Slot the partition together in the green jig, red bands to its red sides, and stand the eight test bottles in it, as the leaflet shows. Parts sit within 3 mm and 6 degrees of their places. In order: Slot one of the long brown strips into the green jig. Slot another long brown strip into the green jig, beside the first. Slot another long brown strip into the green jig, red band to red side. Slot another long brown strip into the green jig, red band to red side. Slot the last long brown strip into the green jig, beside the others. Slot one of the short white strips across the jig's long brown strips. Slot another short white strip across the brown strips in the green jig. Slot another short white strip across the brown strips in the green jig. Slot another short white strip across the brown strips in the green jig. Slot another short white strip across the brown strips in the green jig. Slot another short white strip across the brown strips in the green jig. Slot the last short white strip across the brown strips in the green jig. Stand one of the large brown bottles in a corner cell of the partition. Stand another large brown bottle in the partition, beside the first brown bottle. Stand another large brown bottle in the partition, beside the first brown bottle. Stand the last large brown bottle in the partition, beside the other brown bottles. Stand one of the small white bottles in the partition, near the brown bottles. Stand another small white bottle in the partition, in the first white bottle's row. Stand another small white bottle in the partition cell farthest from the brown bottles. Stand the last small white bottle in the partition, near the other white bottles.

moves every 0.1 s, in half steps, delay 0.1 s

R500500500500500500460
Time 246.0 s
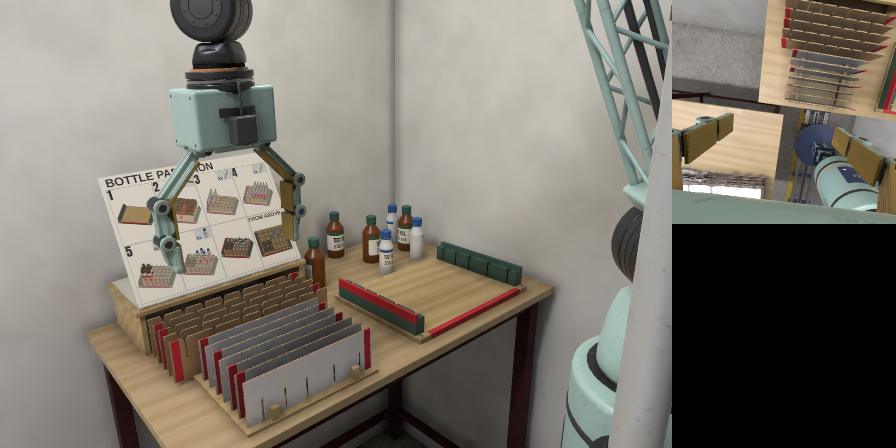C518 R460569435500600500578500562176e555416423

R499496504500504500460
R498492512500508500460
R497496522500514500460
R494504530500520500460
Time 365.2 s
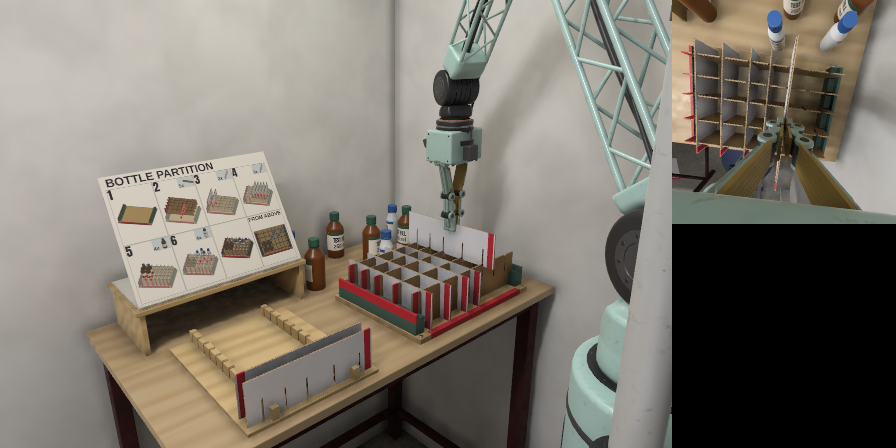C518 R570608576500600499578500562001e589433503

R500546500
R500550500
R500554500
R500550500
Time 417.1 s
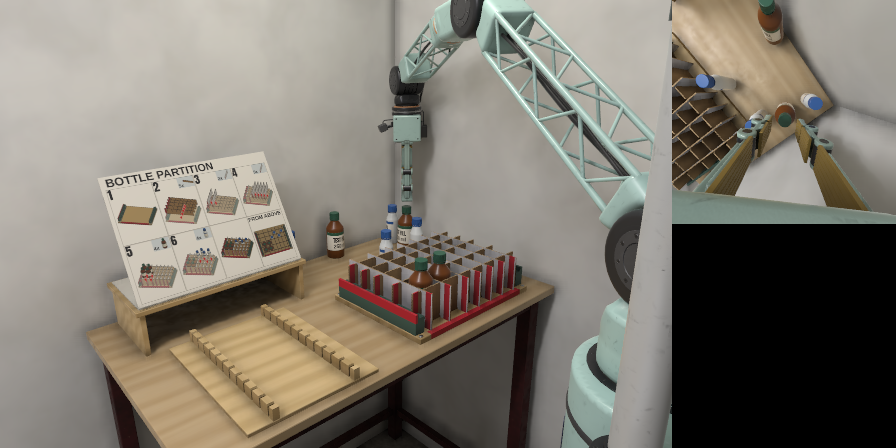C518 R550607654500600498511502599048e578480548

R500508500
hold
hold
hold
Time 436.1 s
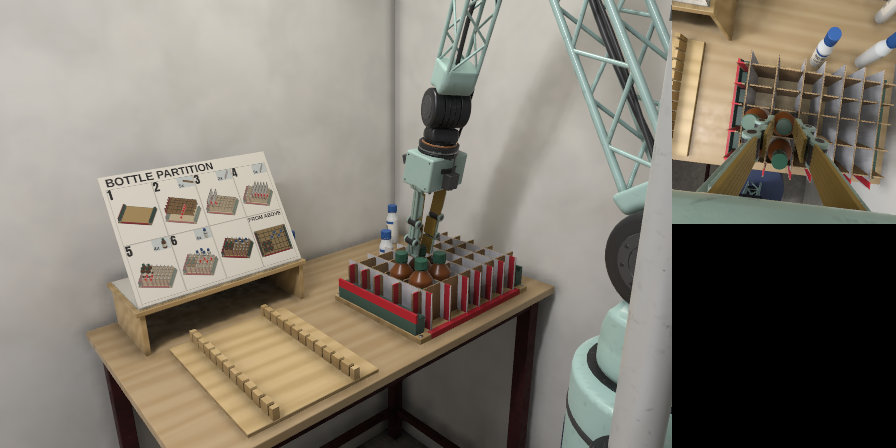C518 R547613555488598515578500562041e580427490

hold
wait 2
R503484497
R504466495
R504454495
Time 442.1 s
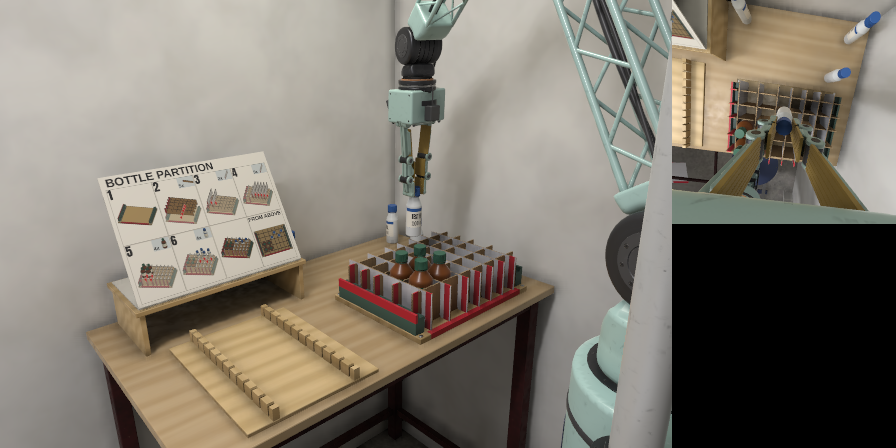C518 R547583578499600502578500562028e582427491

R507542485
R501544498
R500534500
R500518500
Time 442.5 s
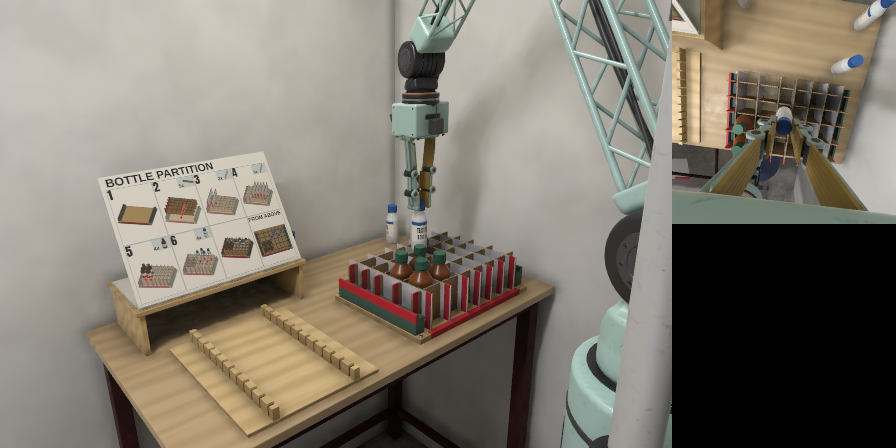C518 R548591574500600499578500562028e581428492

R500506500
hold
hold
R500506500
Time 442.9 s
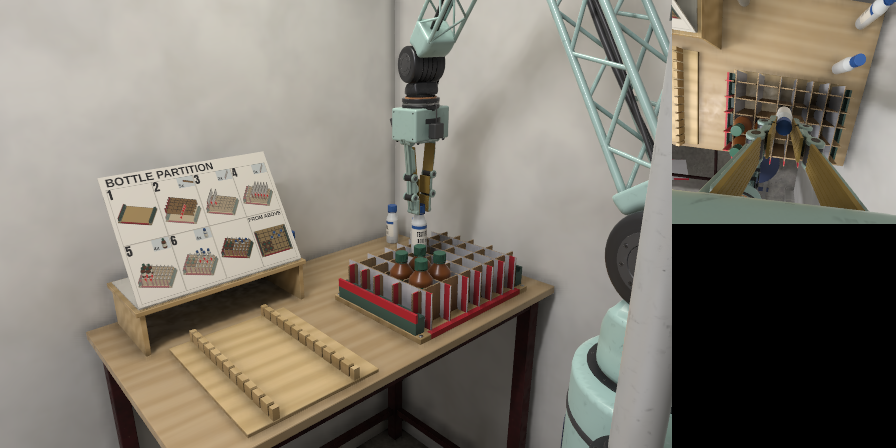C518 R548593574500600500578500562028e581429494

R500514500
R498520499
R498520499
R500526500
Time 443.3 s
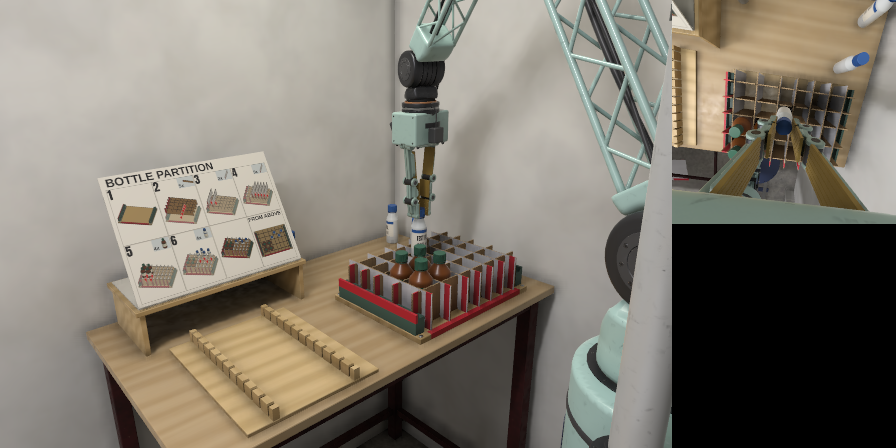C518 R548596574500600499578500562028e580430495

R500534500
R500546500
R500554500
R500558500
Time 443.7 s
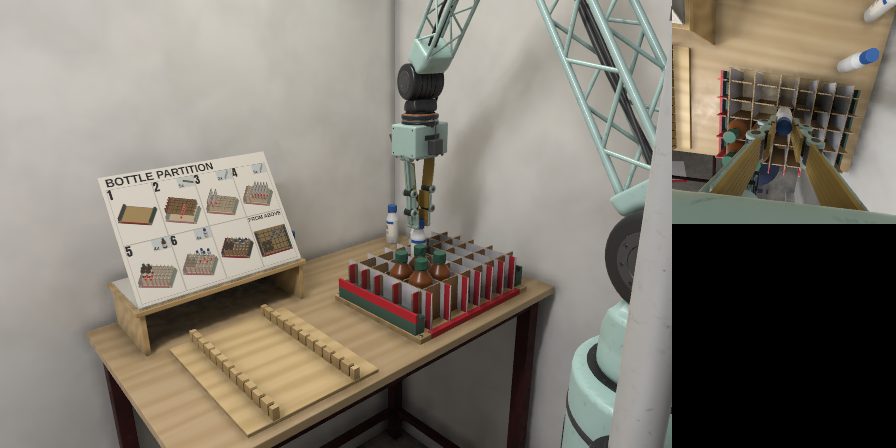C518 R548604574500600499578500562028e578433499

R500552500
R500542500
R501532498
R501520498
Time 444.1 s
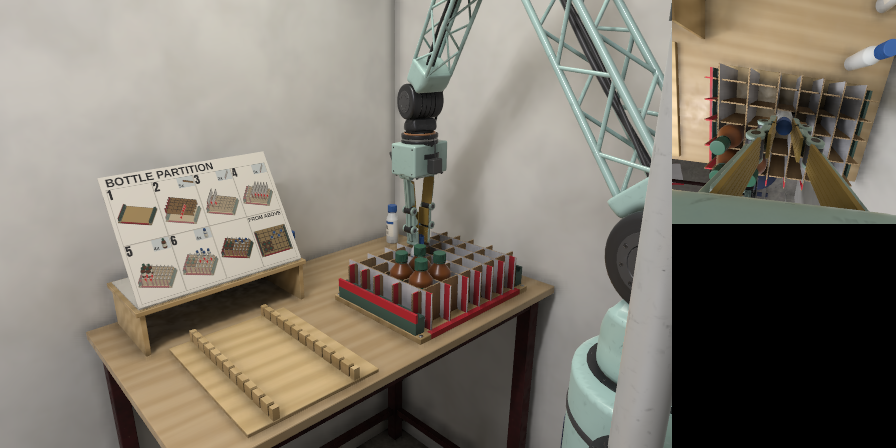C518 R548615575500600499578500562028e576438506

R501512498
R500508500
hold
R500502500
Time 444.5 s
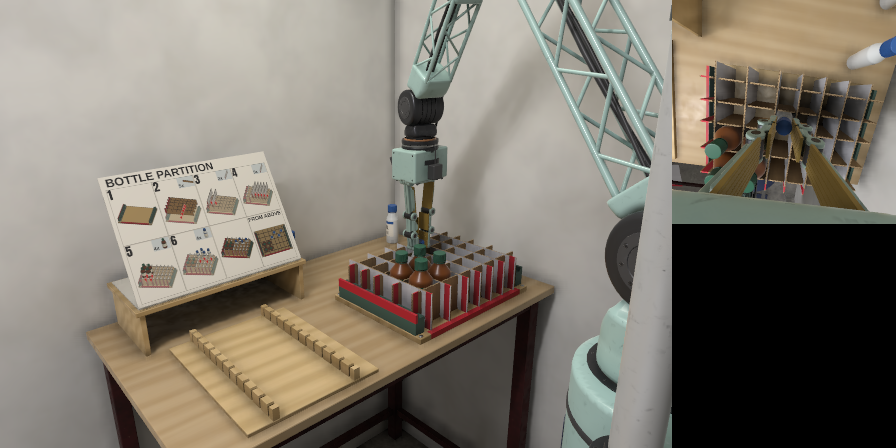C518 R548617574500600499578500562028e575439508

hold
hold
R500500500
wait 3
R500500500500500500513
hold
hold
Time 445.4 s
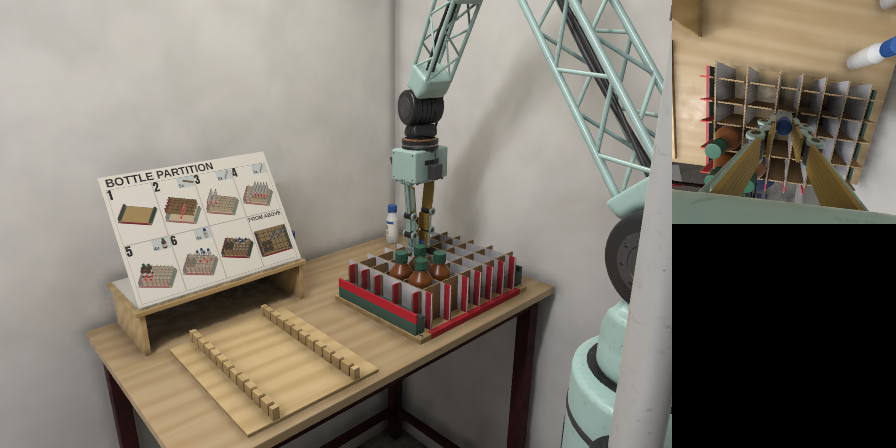C518 R548617574500600500578500562028e575439508

hold
hold
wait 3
R500482500
R501464504500500500507
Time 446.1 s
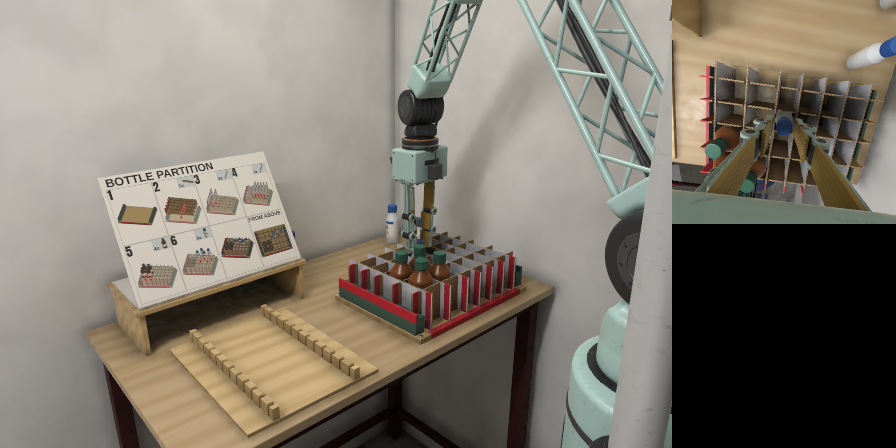C518 R548617574500600500578500562041e575439508

R502454520
R504460544
R509470575
R513480599
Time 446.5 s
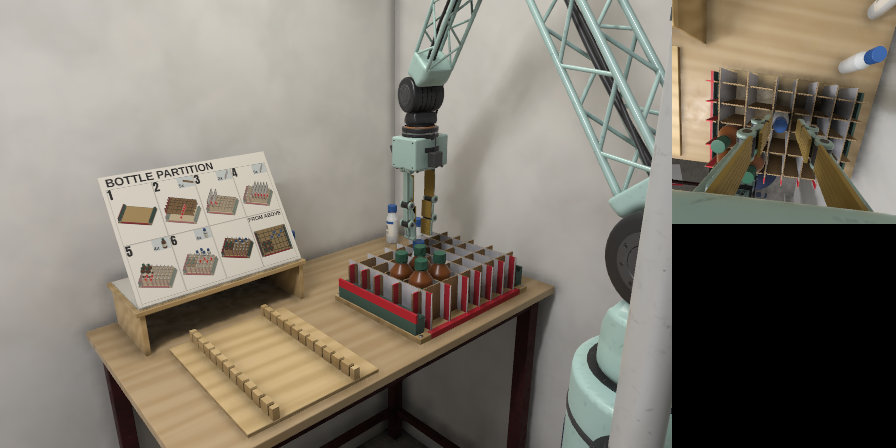C518 R549609579500600500578500562048e577437505

R515490613
R514494616
R514496616
R514498616
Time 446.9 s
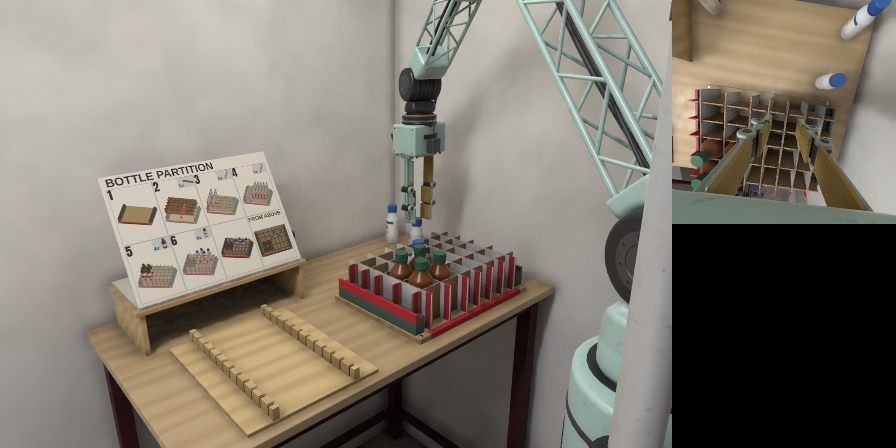C518 R551605600500600498578501562048e579445516

R514502616
R515506613
R512518597
R509528573
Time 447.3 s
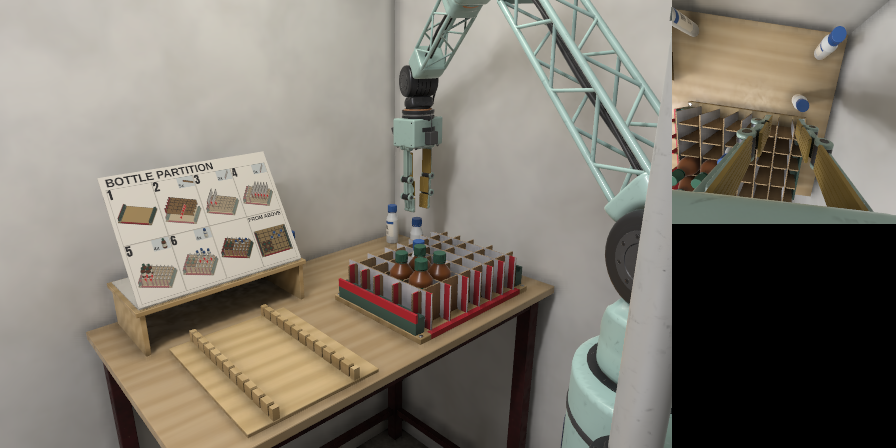C518 R554605624500600497578502562048e581457530

R503534541
R501534515
R502522501506500500500
hold
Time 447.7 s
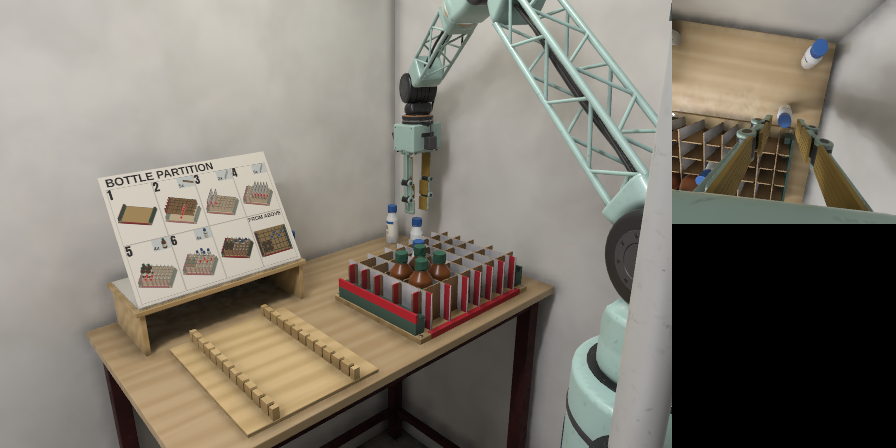C518 R556611634500600498578501562048e581466538

R500500500
hold
hold
hold
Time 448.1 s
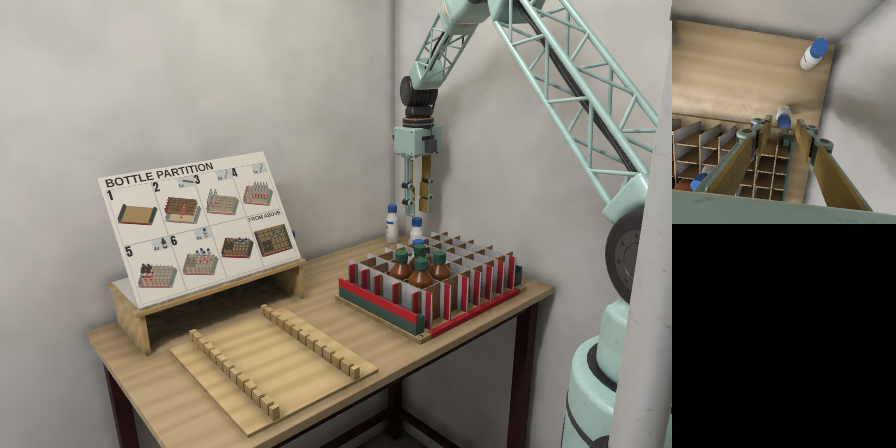C518 R556612634500600500578500562048e581465537

R500512500
R500526500
R500534500
R500530500
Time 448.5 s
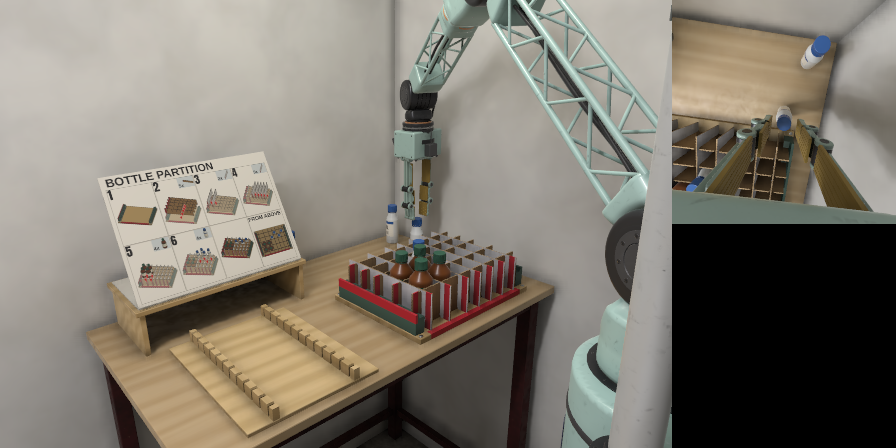C518 R556616634500600500578500562048e580466538

R500524500
R500522500
hold
R500504500
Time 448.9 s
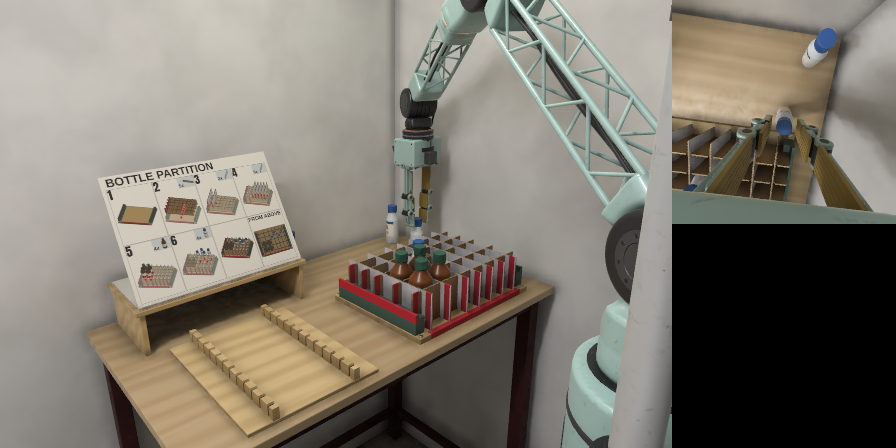C518 R556621634500600500578500562048e580469540

hold
R500500500500500500472
hold
hold
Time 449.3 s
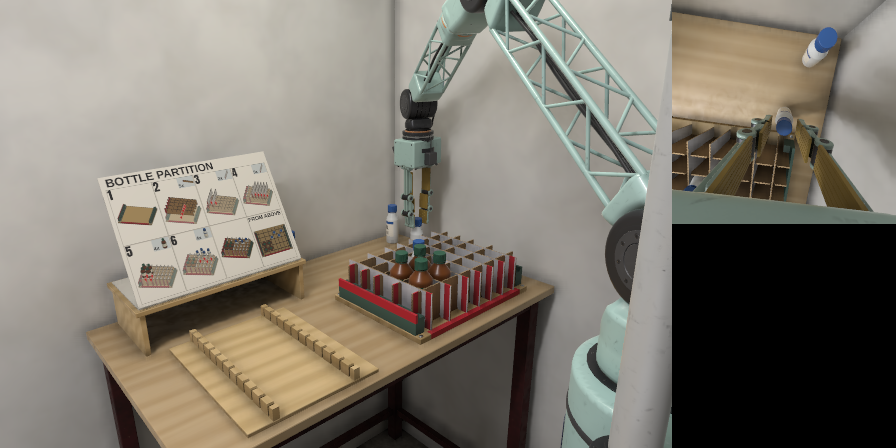C518 R556621634500600500578500562048e580469540

hold
hold
hold
hold
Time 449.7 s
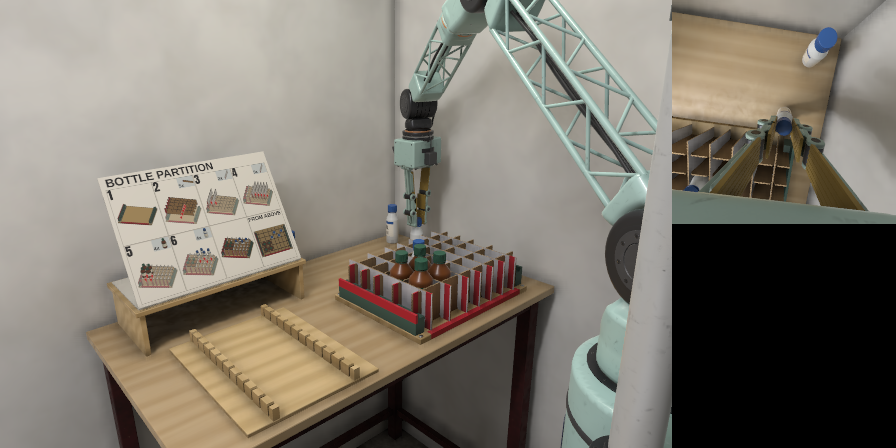C518 R556621634500600500578500562028e580469540

hold
R500482500
R500462500
R500436500
R500422500
R501418498
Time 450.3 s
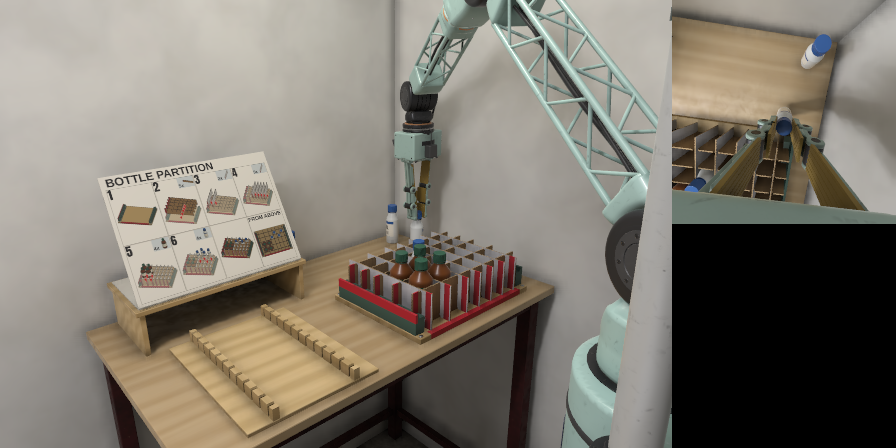C518 R556614634500600500578500562028e581465538

R502422494
R506430477
R511430455
R517434432
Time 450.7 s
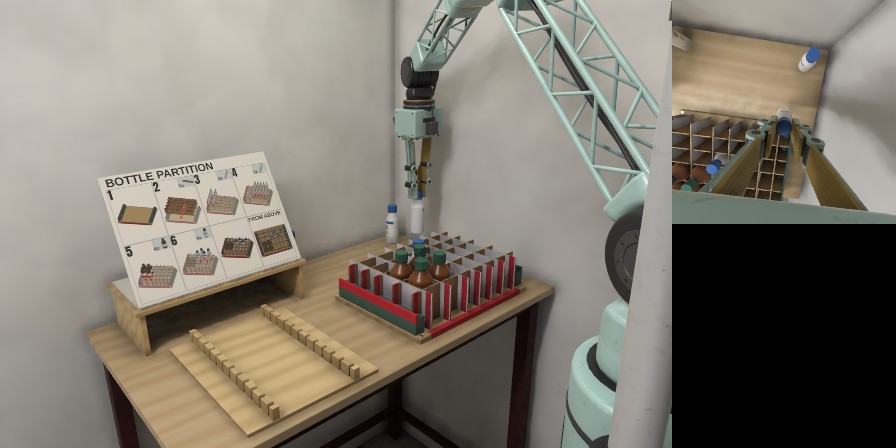C518 R556598632500600500578500562028e582457531

R521440418
R524448409
R524456403
R525470399
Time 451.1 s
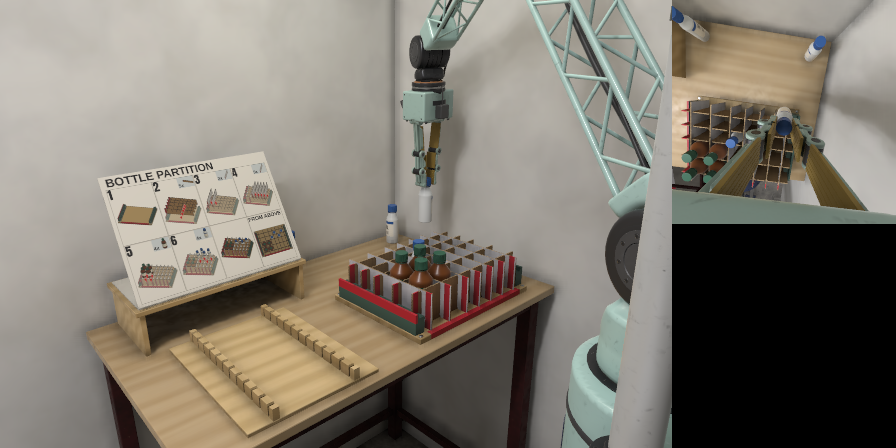C518 R560585616499600502578499562028e586442515

R525482399
R523504406
R520520422
R511538453
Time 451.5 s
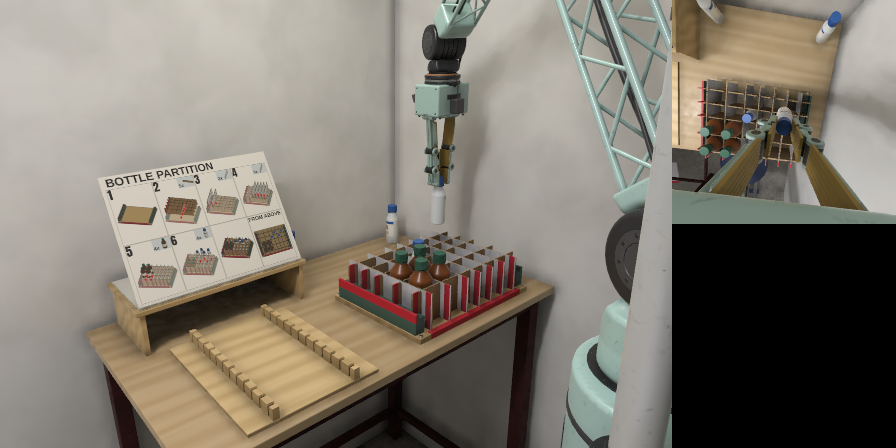C518 R565581595499600502578499562028e590430499

R504548480
R501548498
R499536502
R500518500
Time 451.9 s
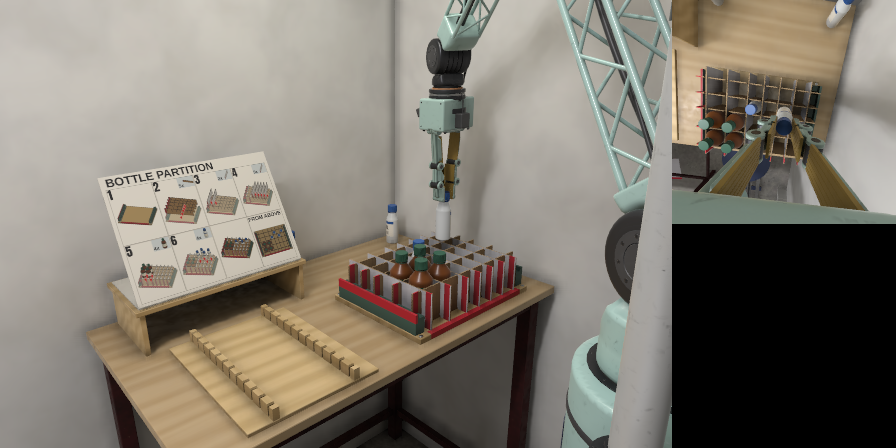C518 R567590589500600500578500562028e590431501

hold
hold
R500500500
hold
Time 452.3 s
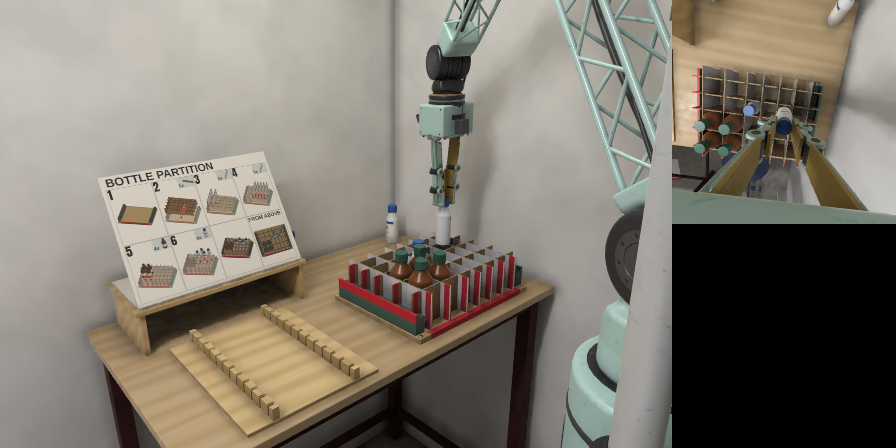C518 R567593589500600500578500562028e590432502

hold
R500506500
R499512497
R498518499
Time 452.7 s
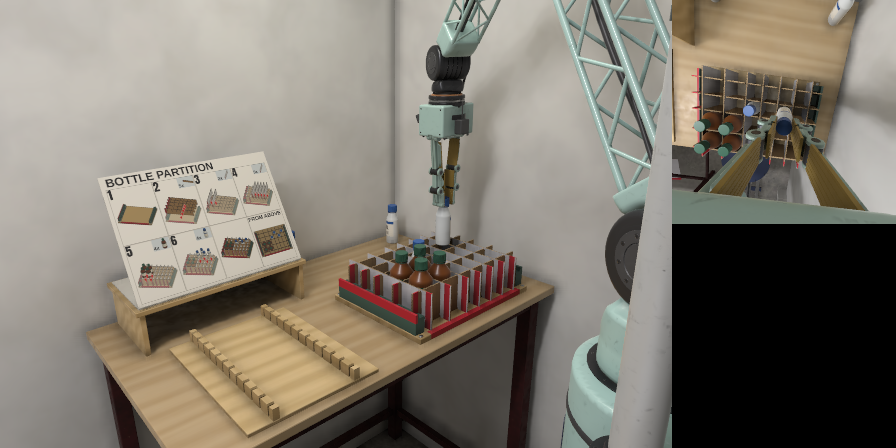C518 R567593589500600500578500562028e589432502

R500520500
R500528500
R500536500
R500546500
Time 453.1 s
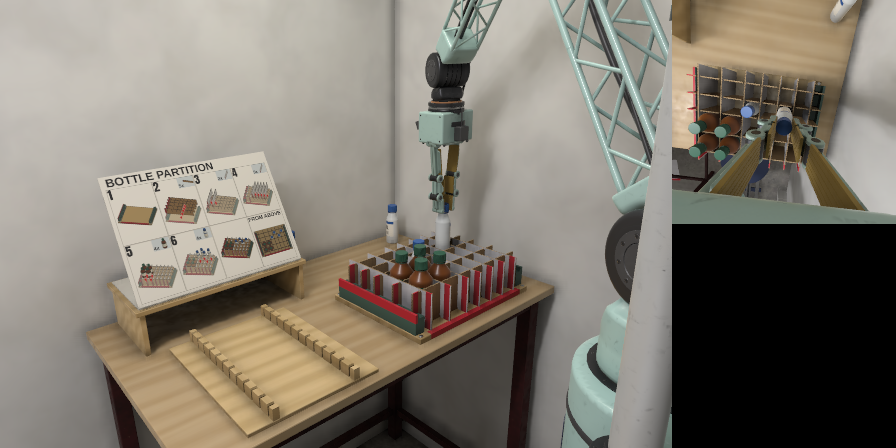C518 R567598589500600499578500562028e589434505

R500552500
R500556500
R500552500
R500544500
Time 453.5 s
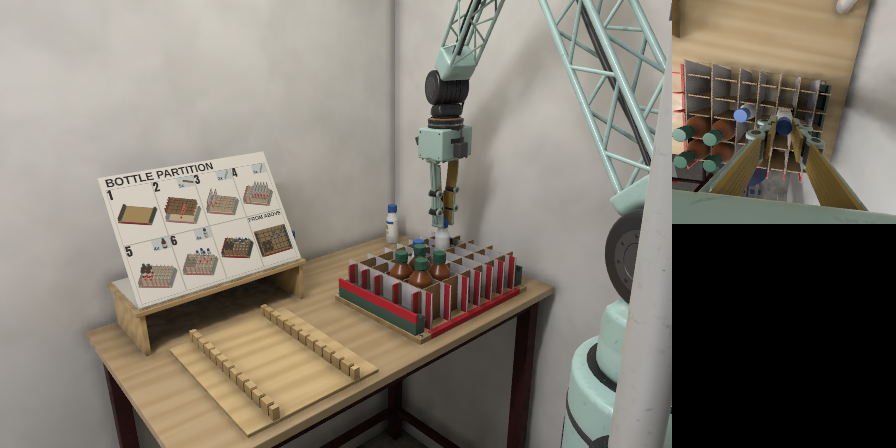C518 R567609589500600499578500562028e587439511

R500532500
R500518500
R501514498
R501508498
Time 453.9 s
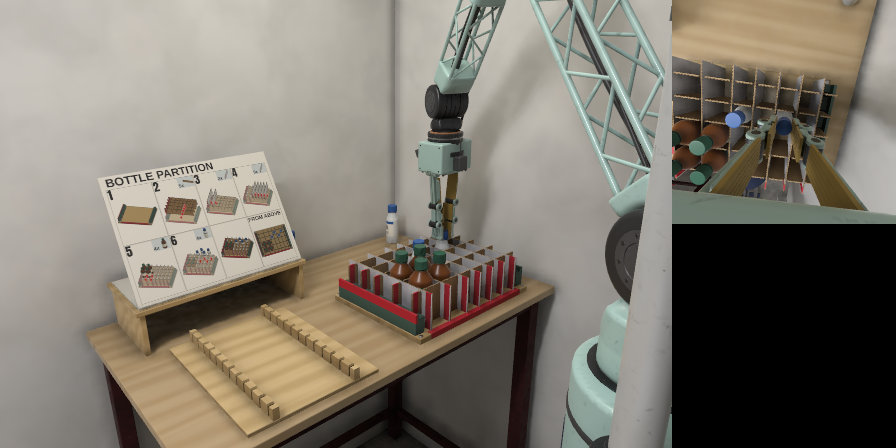C518 R567616589500600500578500562028e586442515

R500504500
hold
hold
R500502500500500500512
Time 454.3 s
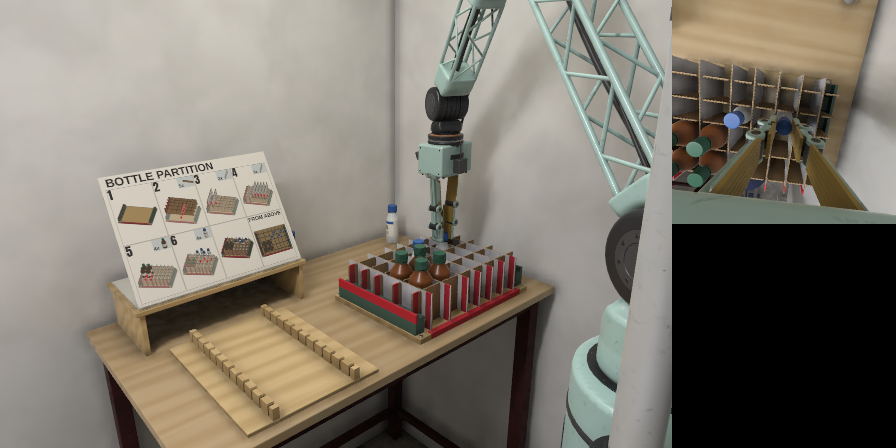C518 R567617589500600500578500562028e586442516

hold
hold
R500502500
hold
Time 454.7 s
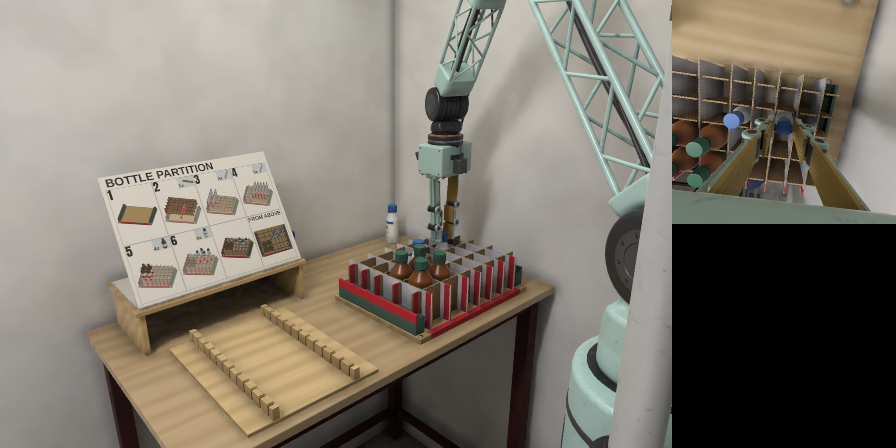C518 R567618589500600500578500562041e586443516

hold
R500480500
R499460504500500500507
R494450519
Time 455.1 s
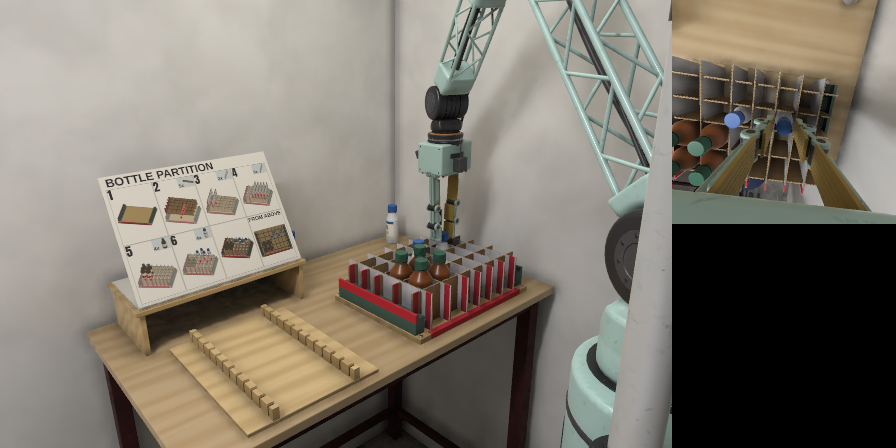C518 R567615589500600500578500562040e586442515

R485460544500500500500
R477472575500500500500
R470482597502500501500
R465492611
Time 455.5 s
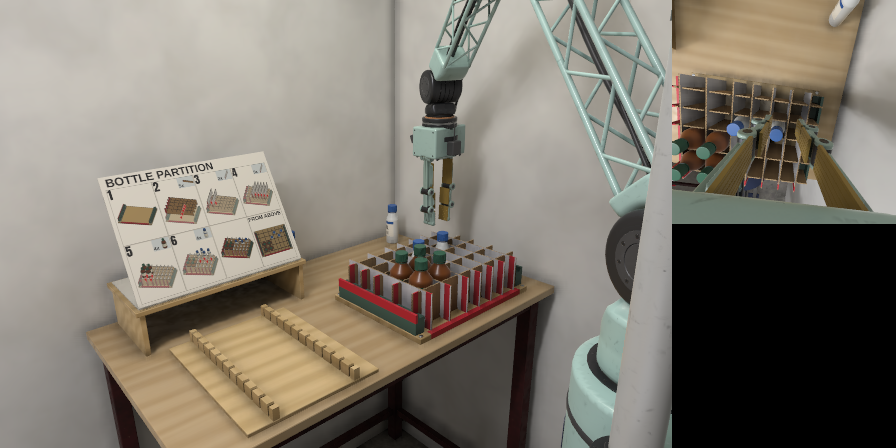C518 R563607600500600500578500562047e586442515

R462496614503500503500
R462498614
R464500613506500502500
R464500614508500503500
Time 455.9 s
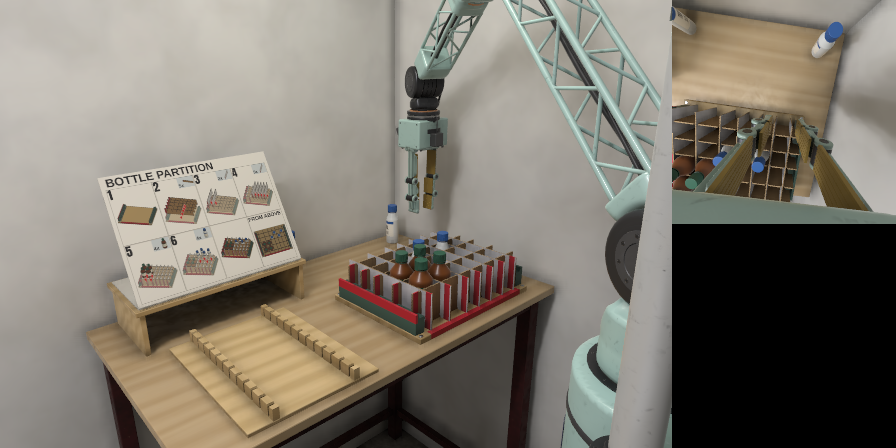C518 R556605623499600500578501562047e582453527

R464500614
R464500614
R464502614508500503500
R464502613
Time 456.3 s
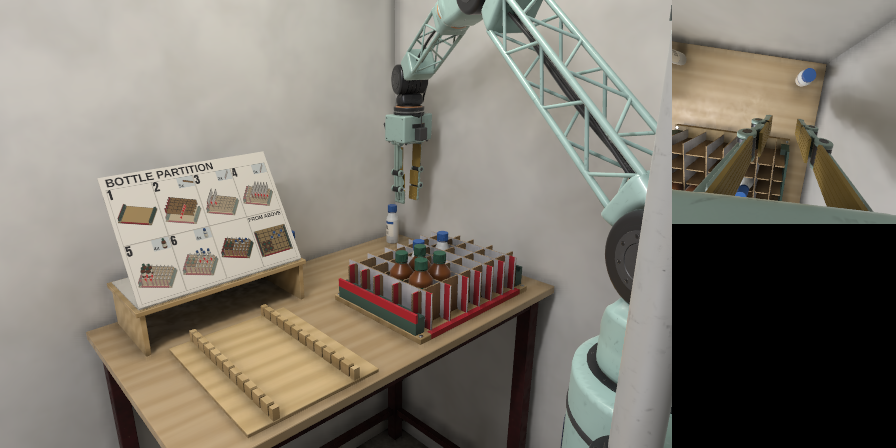C518 R548605647499600500578501562047e578469541

R466506609507500504500
R470520595507500504500
R479532575
R485536544
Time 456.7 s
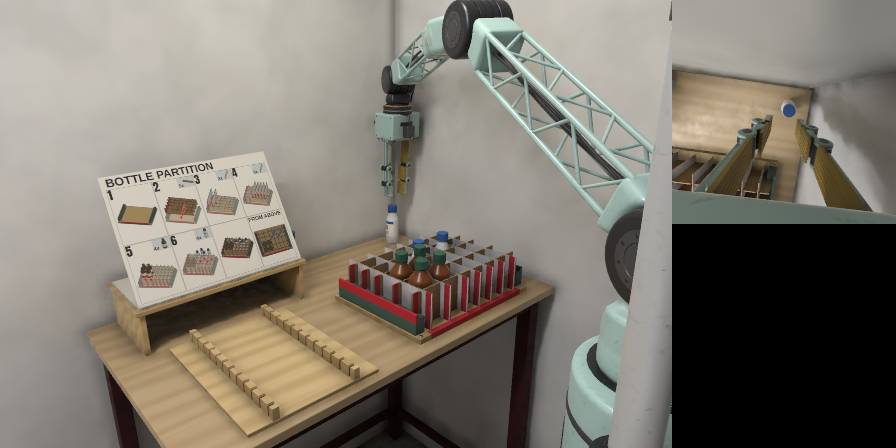C518 R542607667497600502578501562047e575491554

R494536519
R499524504
hold
hold
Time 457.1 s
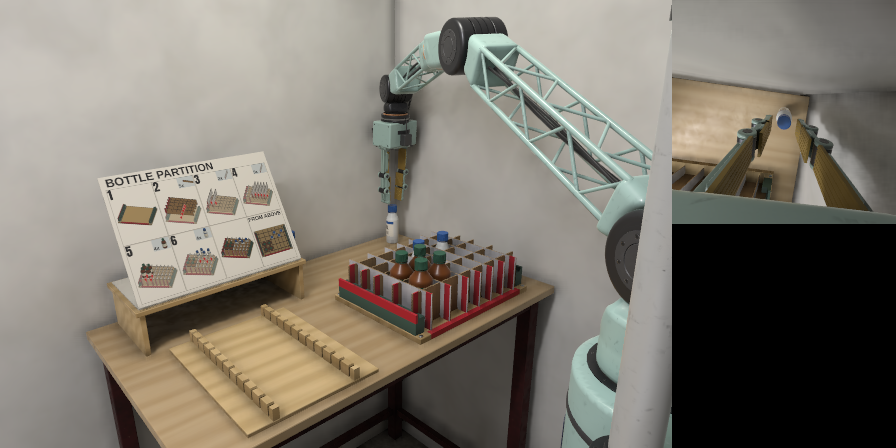C518 R541613671497600503578501562047e574499558

hold
R500502500
hold
R500502500
R500512500
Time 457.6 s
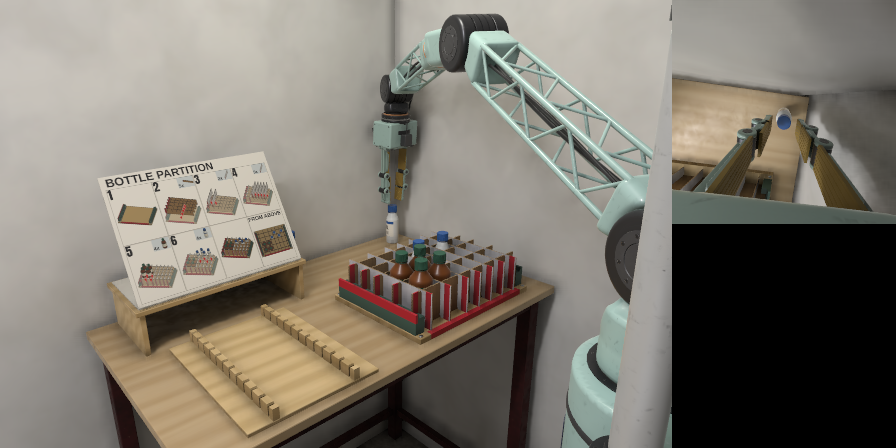C518 R541612671496600504578500562047e574498557

R500524500
R500532500
R500530500
R500526500
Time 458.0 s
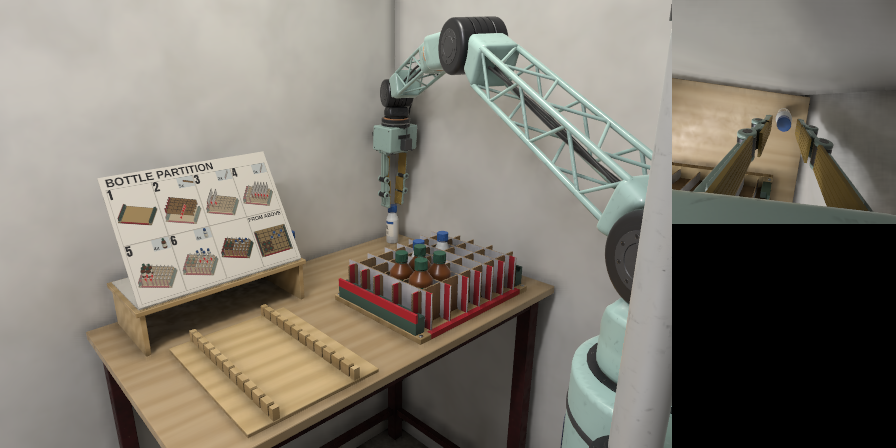C518 R541617671496600504578500562047e574500558

R500520500
R500512500
hold
hold
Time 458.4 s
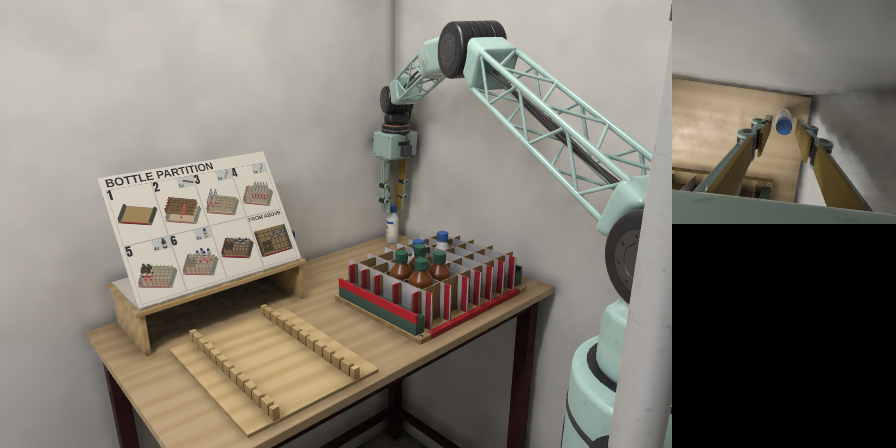C518 R541621671496600504578500562047e573501559

R500500500500500500472
hold
hold
hold
hold
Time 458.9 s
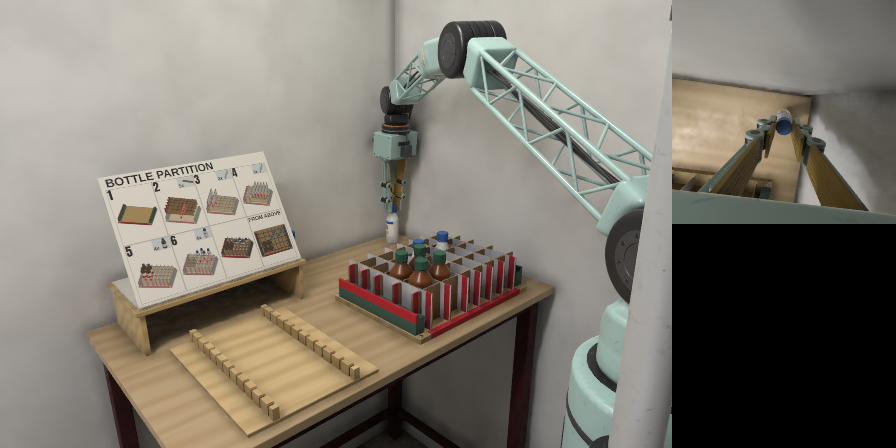C518 R541621671496600504578500562029e573501559

hold
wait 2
R500484500
R501466498
R502446494
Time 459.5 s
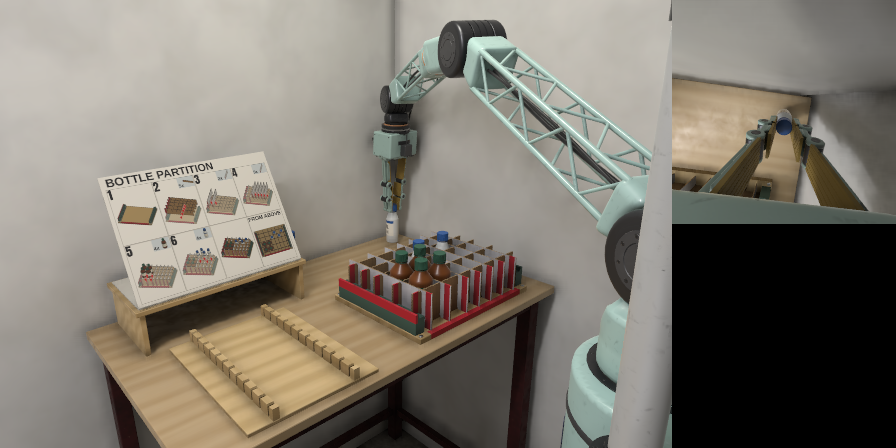C518 R541619671496600504578500562028e573501559

R506438489
R516438465500500500500
R526442441
R534446418
